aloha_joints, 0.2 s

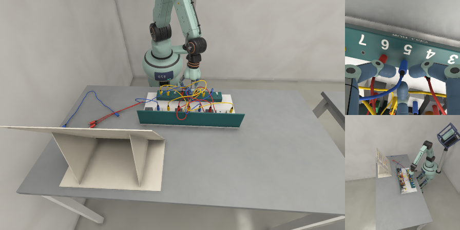R joints -21 17 115 -17 38 -27, 406 127 78, 9 -10 -99, 49 87 -4, 23, tips 0 -20 133, 17 9 132, -17 10 133. Torso joints 255. Base. Camera 1130 -36 688, -67 6 -74, 11 99 -2
[-0.365, 0.297, 2.015, -0.293, 0.658, -0.477, 0.16, 0.000, -0.020, 0.133, 0.017, 0.009, 0.132, -0.017, 0.010, 0.133, 0.255, 0.000, 0.000, 0.000]

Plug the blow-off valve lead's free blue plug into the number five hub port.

[-0.364, 0.298, 2.015, -0.289, 0.660, -0.482, 0.16, 0.000, -0.019, 0.134, 0.017, 0.009, 0.132, -0.016, 0.009, 0.133, 0.255, 0.000, 0.000, 0.000]
